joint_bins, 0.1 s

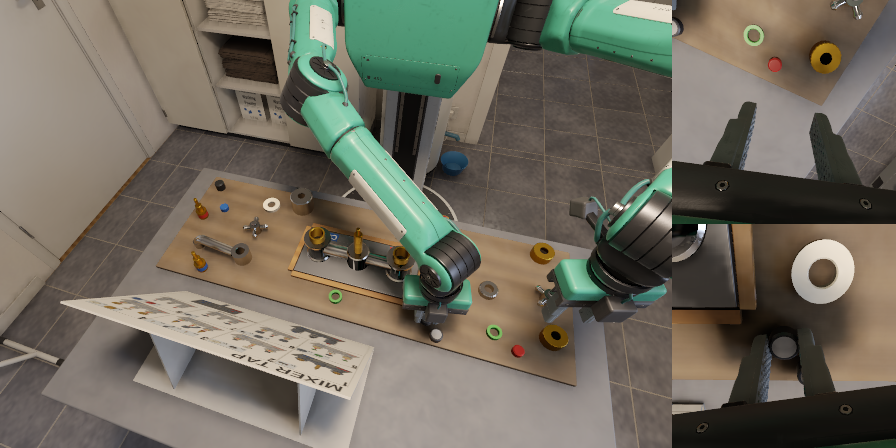R joints 92 -16 -117 44 -68 73 -135, 673 161 27, 1 0 -100, -18 98 -1, 23. L joints 109 45 -111 79 -75 86 -133, 683 348 189, 0 -1 -100, -27 96 0, 45. Torso joints 654. Base. Camera 993 107 730, -56 -21 -80, -30 95 -4

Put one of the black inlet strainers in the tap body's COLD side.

132 130 129 133 129 129 130 0 128 128 128 128 128 128 128 103 128 128 128 128
